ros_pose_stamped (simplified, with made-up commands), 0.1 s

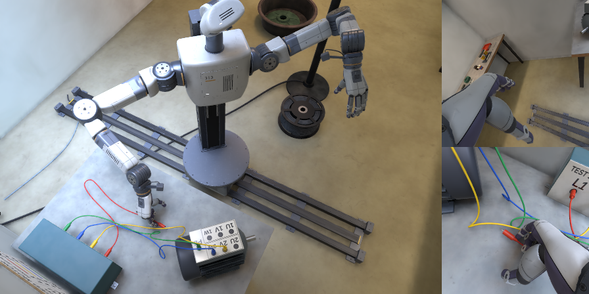R 543 -370 23, 5 41 -91, 80 -56 -21, 48, tips 15 4 123, 15 90 124, 6 43 74, -10 41 66, -22 39 60. L 429 401 387, 0 0 -100, -100 0 0, 96, tips 15 12 123, 21 -106 124, 4 -106 125, -13 -107 122, -28 -104 102. Base. Camera 1047 -225 1289, -51 13 -85, 25 97 -1
right_pose: {position: {x: 0.5434, y: -0.3697, z: 0.0226}, orientation: {x: -0.875, y: -0.436, z: -0.114, w: 0.176}}
right_gripper: {position: 0.0475}
right_thumb: {thumb_x: 0.0149, thumb_y: 0.0041, thumb_z: 0.1232}
right_index: {index_x: 0.0151, index_y: 0.0900, index_z: 0.1244}
right_middle: {middle_x: 0.0060, middle_y: 0.0433, middle_z: 0.0741}
right_ring: {ring_x: -0.0098, ring_y: 0.0406, ring_z: 0.0661}
right_little: {little_x: -0.0215, little_y: 0.0389, little_z: 0.0597}
left_pose: {position: {x: 0.4295, y: 0.4010, z: 0.3874}, orientation: {x: 0.707, y: -0.707, z: 0.000, w: 0.000}}
left_gripper: {position: 0.0960}
left_thumb: {thumb_x: 0.0150, thumb_y: 0.0120, thumb_z: 0.1231}
left_index: {index_x: 0.0211, index_y: -0.1056, index_z: 0.1242}
left_middle: {middle_x: 0.0040, middle_y: -0.1062, middle_z: 0.1253}
left_ring: {ring_x: -0.0125, ring_y: -0.1069, ring_z: 0.1215}
left_little: {little_x: -0.0281, little_y: -0.1044, little_z: 0.1022}
base: {forward: 0.0000, left: 0.0000, turn_left: 0.000}

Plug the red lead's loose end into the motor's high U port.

right_pose: {position: {x: 0.5268, y: -0.3574, z: 0.0226}, orientation: {x: -0.875, y: -0.436, z: -0.113, w: 0.177}}
right_gripper: {position: 0.0474}
right_thumb: {thumb_x: 0.0148, thumb_y: 0.0041, thumb_z: 0.1231}
right_index: {index_x: 0.0151, index_y: 0.0890, index_z: 0.1234}
right_middle: {middle_x: 0.0060, middle_y: 0.0433, middle_z: 0.0742}
right_ring: {ring_x: -0.0099, ring_y: 0.0408, ring_z: 0.0653}
right_little: {little_x: -0.0213, little_y: 0.0389, little_z: 0.0597}
left_pose: {position: {x: 0.4293, y: 0.4009, z: 0.3875}, orientation: {x: 0.707, y: -0.707, z: 0.000, w: 0.000}}
